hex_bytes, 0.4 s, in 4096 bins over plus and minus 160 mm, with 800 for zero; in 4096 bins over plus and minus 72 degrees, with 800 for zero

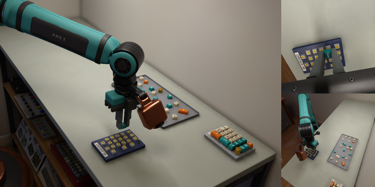R -7 598 820, 0 100 0, 83 0 56, 17. Camera 658, 4 51 86, 100 -8 0

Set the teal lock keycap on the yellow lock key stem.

7EC7F7897800800800FFF
